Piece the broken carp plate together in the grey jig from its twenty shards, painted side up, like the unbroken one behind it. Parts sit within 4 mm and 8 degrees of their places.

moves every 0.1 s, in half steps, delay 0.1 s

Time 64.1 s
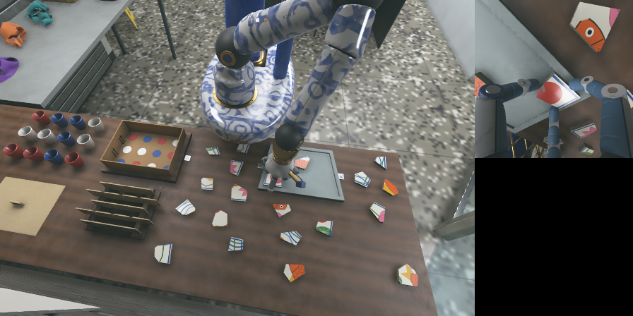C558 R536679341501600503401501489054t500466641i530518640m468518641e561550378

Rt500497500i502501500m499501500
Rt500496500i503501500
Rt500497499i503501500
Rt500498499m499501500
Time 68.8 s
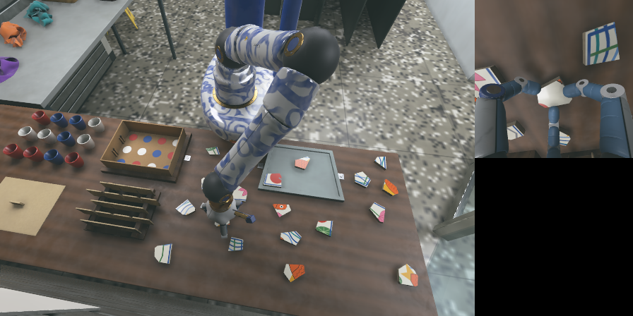C558 R491683306500600500420500440040t500470633i520512630m475515633e534561341

Rt500507498i495497499m506494496
Rt500507498i496498499m507492496
Rt500507497i497498499m507491496
Rt500508497i497498499m508490495
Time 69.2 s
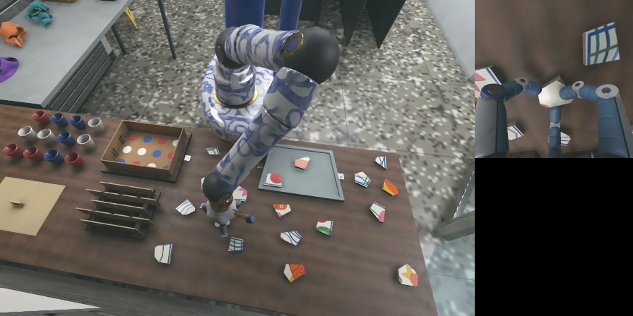C558 R491683306500600500420500440034t500471633i515508629m476517633e534561341

hold
Rt500509496i497499499m509489494
Rt500508496i499500500m508489495
Rt500506497i501500500m506493497
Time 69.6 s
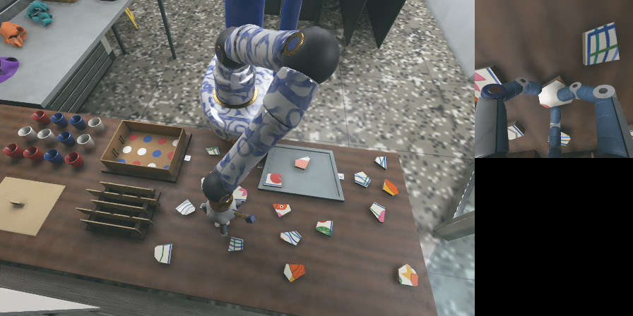C558 R491683306500600500420500440032t500471633i512507628m476517633e534561341

Rt500502499i501500500m502497499
Rt500499500m499500500
Rt500498500i502501500
Rt500497500m498501499
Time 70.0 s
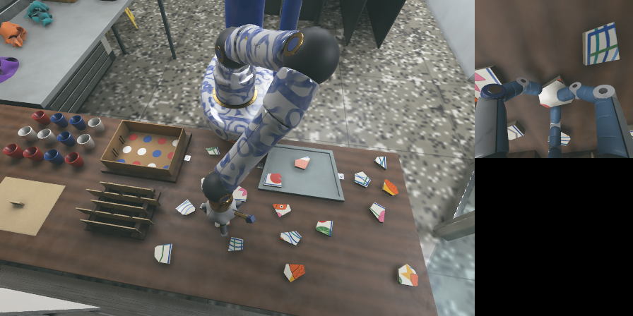C558 R491683306500600500420500440033t500471633i512507628m476517633e534561341

Rt500495500i508505502m495502503
Rt500495502i514508505m493502505
Rt500497502i514508506m496500503
Rm499498499
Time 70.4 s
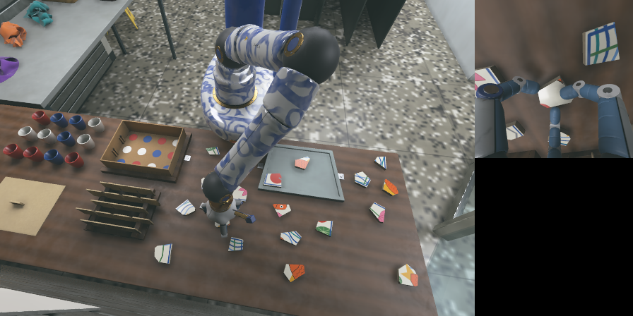C558 R491683306500600500420500440047t500466634i522512631m470519637e534561341

Ri507504503m501498498
R500500500500498500500
R500490500500490500500i502501501
R500482500500480500500
